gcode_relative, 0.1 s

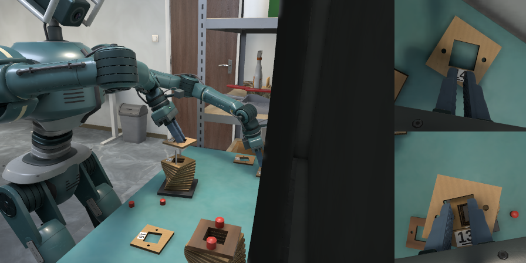R 366 138 967, 50 9 -86, 17 -99 0, 20. L 617 352 829, 32 12 -94, 32 -95 -1, 10. Base. Camera 720 -672 1281, -32 89 -31, 94 34 1

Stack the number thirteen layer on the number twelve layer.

T1 G91 G1 X-0.8 Y-1.6 Z-2.4 A0.0 B0.0 C0.0 S26.7
